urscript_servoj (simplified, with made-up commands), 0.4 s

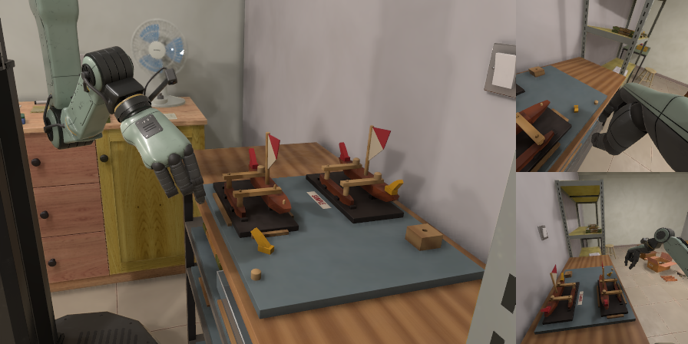R joints 63 -5 132 13 -86 19, 359 -350 967, 36 12 -92, 33 -94 1, 14, tips 19 33 148, 21 79 150, 8 53 89, -13 48 80. Torso joints 690. Camera 337 -1093 1293, 17 92 -36, 98 -17 3
servoj([1.0934, -0.0808, 2.2975, 0.2185, -1.4960, 0.3371])
rq_move(224)
set_thumb([0.019, 0.033, 0.148])
set_index([0.021, 0.079, 0.150])
set_middle([0.008, 0.053, 0.089])
set_ring([-0.013, 0.048, 0.080])
set_torso([0.690])

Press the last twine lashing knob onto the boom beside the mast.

servoj([1.2457, 0.0208, 2.0321, 0.4311, -1.2947, 0.3871])
rq_move(225)
set_index([0.020, 0.079, 0.150])
set_middle([0.007, 0.052, 0.089])
